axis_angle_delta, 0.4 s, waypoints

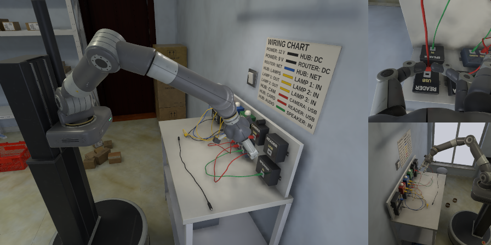R 801 -185 185, 49 3 -87, -15 99 -5, 9, tips 0 -20 158, 30 124 157, 0 13 160, -30 126 155. Camera 507 -860 671, 4 89 -45, 100 -4 -1

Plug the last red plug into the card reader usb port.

position: 2.8 0.0 -0.7; rotation: -0.60 -0.33 -0.73 1.2; gripper: 0.0; thumb: 0.0 0.7 -0.4; index: 0.0 -0.1 0.0; middle: 0.0 -1.1 -0.6; ring: 0.0 -0.1 0.1
